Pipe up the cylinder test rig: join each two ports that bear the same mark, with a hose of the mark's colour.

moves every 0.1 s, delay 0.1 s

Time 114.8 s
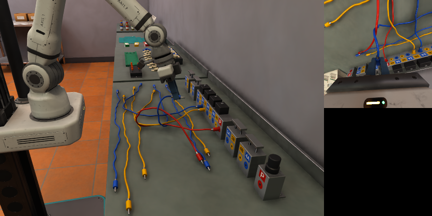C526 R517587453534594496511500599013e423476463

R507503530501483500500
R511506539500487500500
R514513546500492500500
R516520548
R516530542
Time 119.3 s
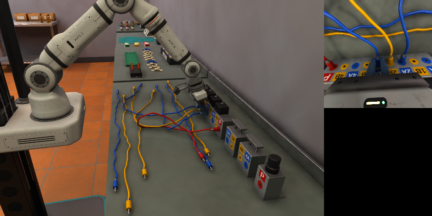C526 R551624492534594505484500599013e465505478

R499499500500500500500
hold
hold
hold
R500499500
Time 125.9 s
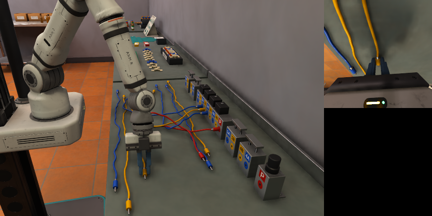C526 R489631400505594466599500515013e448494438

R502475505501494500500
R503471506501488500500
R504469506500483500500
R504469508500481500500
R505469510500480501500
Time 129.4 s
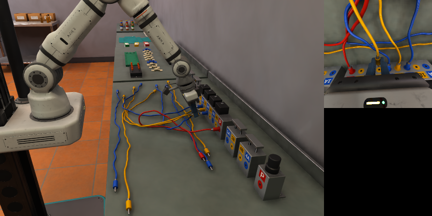C526 R541622482533594506484500599013e459498472

R511504502
R506501501
hold
hold
hold
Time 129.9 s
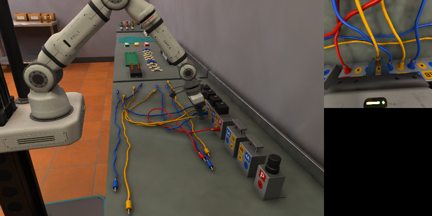C526 R547624482533594506484500599013e463502473

hold
hold
hold
hold
R502500501
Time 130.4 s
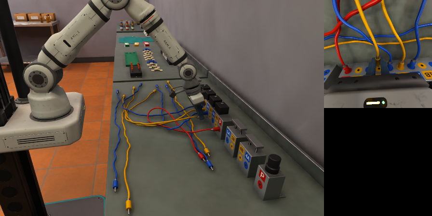C526 R546624482533594506484500599013e463502473

R505500501
R509500501
R511499501
R511500502
R512500502
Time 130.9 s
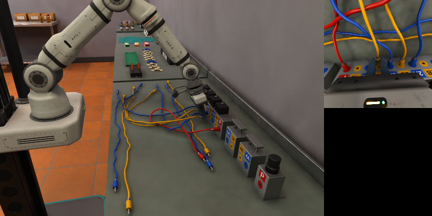C526 R549624483533594506484500599013e464503473

R513500501
R516501502
R517501502
R521501503
R521501503
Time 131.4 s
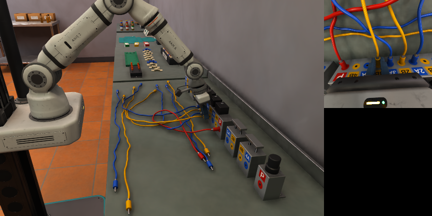C526 R552624483531595505484500599013e466506473

R520501503
hold
hold
R511500501
R505500500
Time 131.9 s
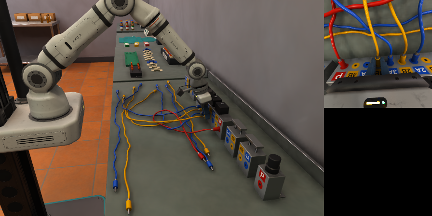C526 R553624484530595505484500599013e467507474

R500500500
R497500499
R496500499
hold
hold
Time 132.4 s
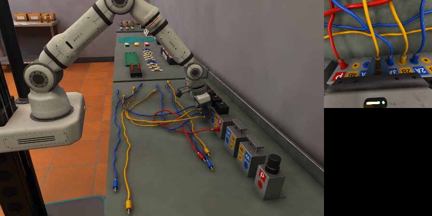C526 R553624483533594506484500599013e466505473

R499499500
hold
hold
hold
R500500500
hold
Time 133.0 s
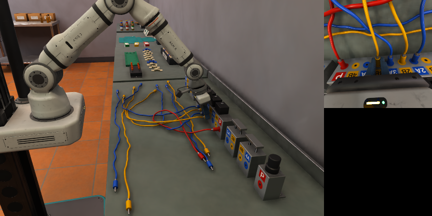C526 R553624484533594506484500599013e466505473

hold
hold
R500500500500500500511
hold
hold
hold
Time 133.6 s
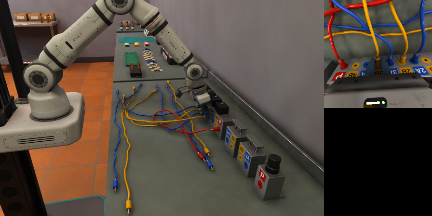C526 R553624484533594506484500599022e466505473

R498497500
R494491499
R489483496500501500500
R486477490500504500500
R487476484500508500500
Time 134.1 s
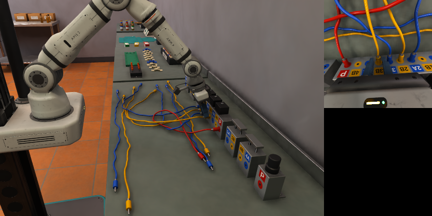C526 R550620482534594505485500599024e463503473

R489482478500514500500
R491490473499518500500
R494495470499520500500
R495497469500520500500
R495498469500520500500
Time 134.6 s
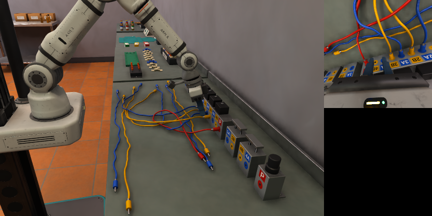C526 R545613470534594496513500599024e457496470

R495499469500520500500
R495500469499520500500
R496500469499520500500
R495500469499520500500
R495500469500520500500
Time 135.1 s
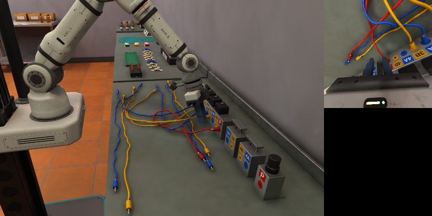C526 R543613454530594484547500588024e456495465

R495500469500520500500
R496500469500520500500
R496501469499520500500
R495502469499520500500
R495504470500519500500
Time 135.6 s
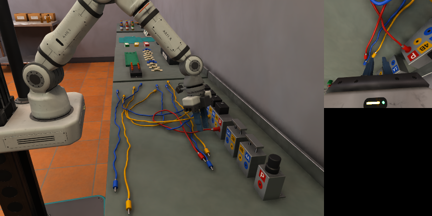C526 R541613438522594474575500566024e457497460

R495506472500518500500
R496508476499517500500
R497509480499514500500
R498511485500511500500
R498512488500509500500
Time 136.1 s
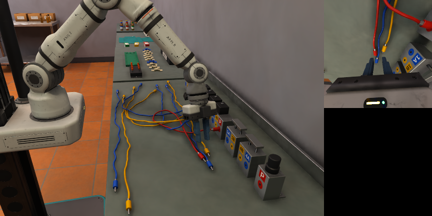C526 R539617425514594469591500542024e461501455

R498511492
R499508495
R499505497
hold
R500500500
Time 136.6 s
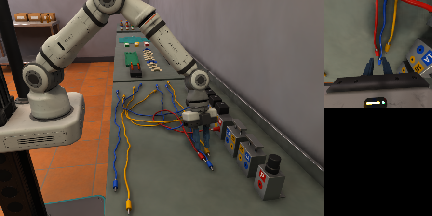C526 R538621421512594468593500536024e463504453

hold
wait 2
R495500507500499500489
R490501514
R488506518500498500500
R489513516500497500500
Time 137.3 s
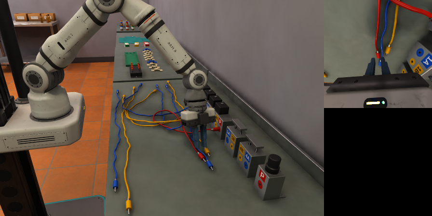C526 R536622424512594468593500537013e463503454

R493518510
R497519504500499500500
R499516500500499500500
R500511500500499500508
R501505501
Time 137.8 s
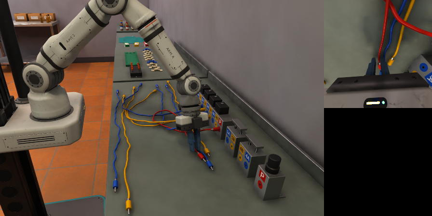C526 R533630429513594468592500540013e465505456

R503502501
R503500501
R503500500
R504500495
R506500489
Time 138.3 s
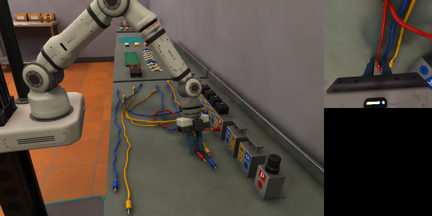C526 R535631429514594468592500540021e466506456

R507500484
R506500484
R505500486
R504500490
hold
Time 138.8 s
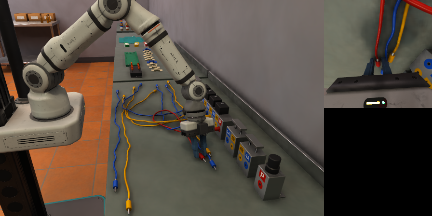C526 R538631422513594468592500540021e467508452

hold
hold
hold
hold
R500500499500500500479
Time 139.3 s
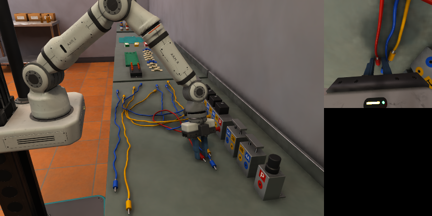C526 R538631421513594468592500540021e467509451

hold
hold
hold
hold
hold
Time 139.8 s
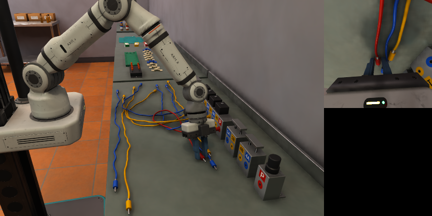C526 R538631421513594468592500540021e467509451

hold
hold
R500495501
R500486501
R500479499500497500500
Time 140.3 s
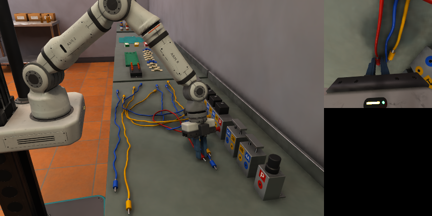C526 R538630421513594468592500540013e467509451

R500476498500491500500
R502476493501486500500
R503477487501482500500
R504482481501480500500
R505487477500480500500
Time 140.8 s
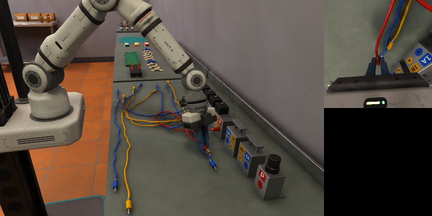C526 R539618417520594473581500559013e461502450

R507492475500480500500
R507495474500480500500
R507498473500479500500
R506499473500479500500
R507500473500479499500
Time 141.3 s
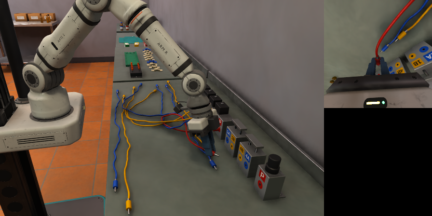C526 R543615404528594481555500584013e458502442

R507500473500479499500
R506500473500479500500
R507500473500479500500
R508500474500480500500
R508501474500480500500
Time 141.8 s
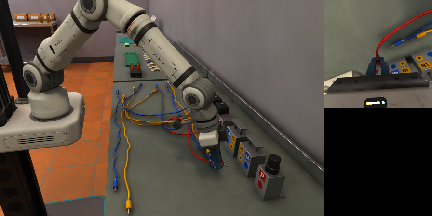C526 R546615390534594493521500598013e459507431

R509503475500479500500
R511504476500480499500
R516508481500483499500
R521512487500488500500
R524516494499493500500
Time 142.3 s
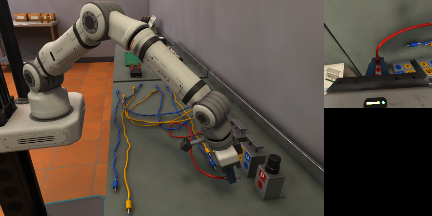C526 R553618379534594504489500599013e462518421

R524515499499497500500
R519511502
R514506502
R508502501
R504500501
